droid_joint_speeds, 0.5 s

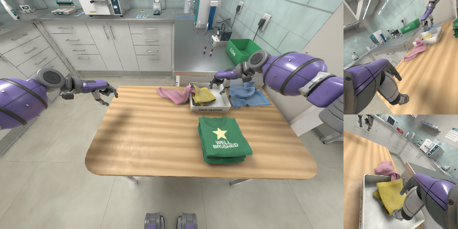R joints 101 43 -82 59 109 -49 -44, 655 -244 903, 5 5 -100, 68 73 7, 29, tips 15 16 124, 15 77 125, 6 44 74, -10 40 66. L joints 73 61 -49 82 99 -50 -34, 575 302 905, 8 -18 -98, -77 61 -17, 27, tips 15 -17 125, 15 -76 126, 6 -43 74, -10 -40 66. Torso joints 432. Base. Head 0 52. Camera 161 0 1308, 62 0 -78, 0 -100 0

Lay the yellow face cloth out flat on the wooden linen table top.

[-0.02, 0.04, -0.02, 0.08, -0.07, 0.13, 0.16, 0.71, 0.000, 0.003, 0.000, 0.000, -0.002, 0.000, 0.000, 0.000, 0.000, 0.000, 0.000, 0.000, 0.14, -0.19, -0.21, 0.31, -0.96, 0.07, 1.29, 0.72, 0.000, 0.000, 0.000, 0.000, 0.000, 0.000, 0.000, 0.000, 0.000, 0.000, 0.000, 0.000, 0.000, 0.000, 0.000, 0.000, 0.00, 0.00]
